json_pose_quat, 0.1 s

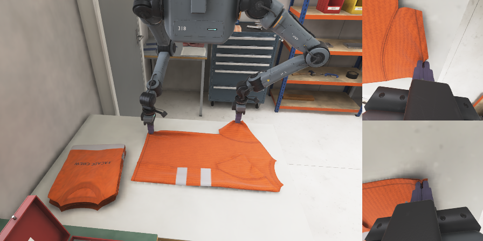R 150 -243 36, 0 0 -100, -100 -4 0, 4. L 23 246 67, 0 0 -100, -100 -4 0, 3. Base. Camera 1178 82 869, -80 -12 -58, -14 99 0
{"right": {"position": [0.150, -0.243, 0.036], "rotation": [0.001, 0.720, -0.694, -0.002], "gripper": 0.004}, "left": {"position": [0.023, 0.246, 0.067], "rotation": [0.000, -0.720, 0.694, 0.002], "gripper": 0.003}, "base": [0.000, 0.000, 0.000]}

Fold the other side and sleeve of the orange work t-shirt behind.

{"right": {"position": [0.154, -0.243, 0.044], "rotation": [0.010, 0.720, -0.694, -0.009]}, "left": {"position": [0.033, 0.246, 0.088], "rotation": [-0.010, -0.720, 0.694, 0.008], "gripper": 0.000}}
